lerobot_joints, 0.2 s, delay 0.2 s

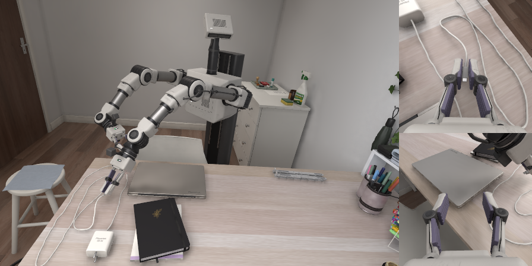R joints 107 -11 60 86 -75 49, 674 71 826, -4 96 -28, 100 4 0, 56. L joints 110 -6 58 109 14 86, 861 232 787, 73 18 -65, 25 -97 1, 10. Torso joints 491. Camera 1125 877 1353, -68 -59 -44, -68 72 8
{"right_j1.pos": 107.0, "right_j2.pos": -11.3, "right_j3.pos": 59.5, "right_j4.pos": 85.8, "right_j5.pos": -75.1, "right_j6.pos": 49.0, "right_grip.pos": 59, "left_j1.pos": 110.0, "left_j2.pos": -5.8, "left_j3.pos": 57.8, "left_j4.pos": 108.6, "left_j5.pos": 14.0, "left_j6.pos": 85.8, "left_grip.pos": 10, "t1.pos": 490.8}

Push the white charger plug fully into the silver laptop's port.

{"right_j1.pos": 106.7, "right_j2.pos": -11.8, "right_j3.pos": 59.7, "right_j4.pos": 87.0, "right_j5.pos": -74.7, "right_j6.pos": 48.3, "right_grip.pos": 59, "left_j1.pos": 112.9, "left_j2.pos": -6.1, "left_j3.pos": 66.3, "left_j4.pos": 59.5, "left_j5.pos": 9.7, "left_j6.pos": 130.2, "left_grip.pos": 0, "t1.pos": 490.9}
